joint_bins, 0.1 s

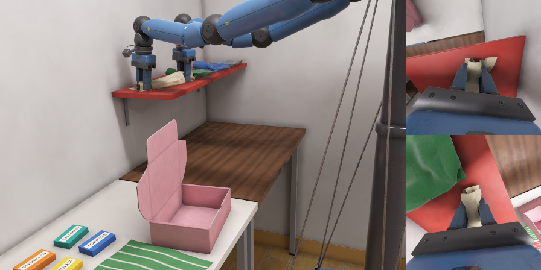R joints -17 58 49 -2 -104 -58, 708 -28 378, 7 -2 -100, -96 25 -7, 29. L joints -4 65 35 -3 -95 -101, 761 176 378, 9 4 -100, 97 -25 7, 29. Torso joints 841. Base. Camera -204 1314 642, 50 -81 -31, -86 -51 -5

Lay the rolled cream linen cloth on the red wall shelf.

128 128 128 128 128 128 108 128 128 128 128 128 128 120 128 128 128 128
